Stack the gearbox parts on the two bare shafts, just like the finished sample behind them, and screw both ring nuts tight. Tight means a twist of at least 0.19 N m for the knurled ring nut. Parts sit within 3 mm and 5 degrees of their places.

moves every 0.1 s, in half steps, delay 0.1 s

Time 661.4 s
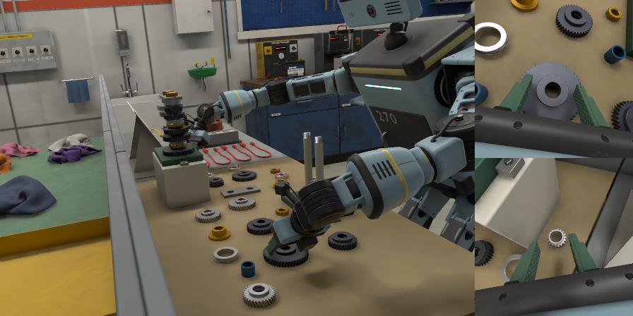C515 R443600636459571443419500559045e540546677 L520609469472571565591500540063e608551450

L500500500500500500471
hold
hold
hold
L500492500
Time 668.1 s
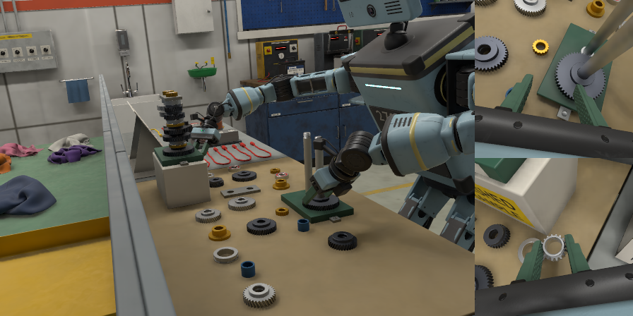C515 R456597635462571440415500553034e549543691 L545598511462570560584500554062e629539439

R587460450500482500500 L455506461498470501500
R587462447499480498500 L466510471498476501500
R586464445499480498500 L482514485500484500500
R584464442500480500500 L494514494500492500500
R581464437500480500500 Le496492500
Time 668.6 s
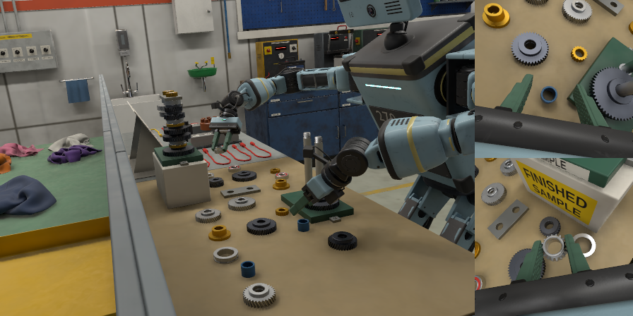C515 R480587622473571435408500538034e558538701 L535600502448571548568500573062e628539440

R579466436499480498500e501486502
R578466434499480498500e500486500
R573464434500480500500e492486493 L500500500
R573466430500480500500
R570466429500482500500
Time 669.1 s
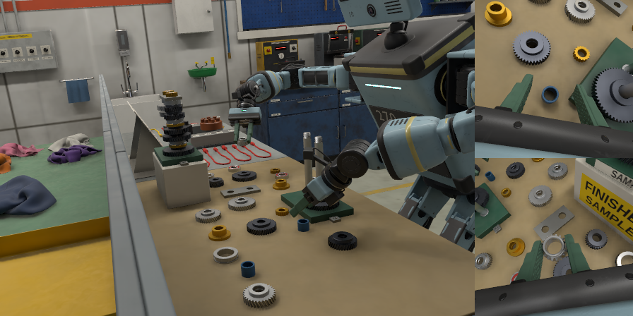C515 R501577605485571431402500521034e558534702 L535601502447571548567500574062e627538440

R568462425500482500500
R566466425500480500500
R562466422499480498500
R559464421499482498500e461480455
R558466420500482500500e459476447
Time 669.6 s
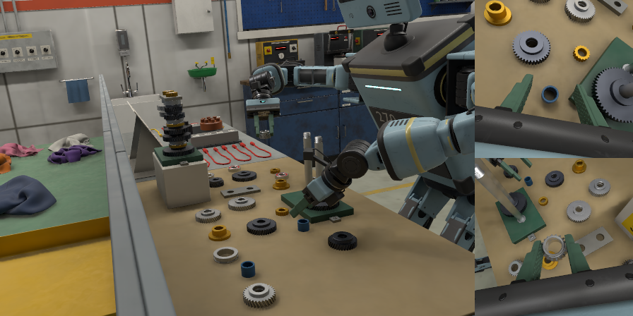C515 R520568584498571430400500503034e551531694 L535601502448571548567500574062e627538440

R556468419500482500500e458472436
R553468418500482500500
R555466417498482501500
R555468417498482501500
R550470422500482500500
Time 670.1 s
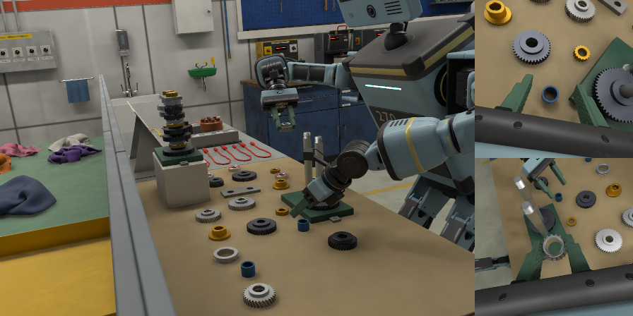C515 R535559562510571430401500486034e540524676 L535601502448571548567500574062e627538440

R546476431500484500500e476480428
R534484447500488500500e484486447
R519498469500492500500e490494469
R508504486e497500486
Re499500498
